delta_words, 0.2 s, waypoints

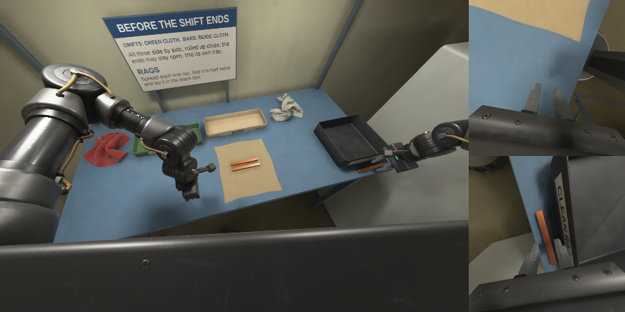R 653 622 348, -5 98 17, -24 -18 95, 30. L -152 597 213, 0 100 0, 24 0 -97, 25. Base. Head -3 57. Camera 670, 0 84 54, 100 0 0

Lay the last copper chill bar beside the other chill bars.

R right 2 down 12 away 2 ccw 1 L right 0 B500500500
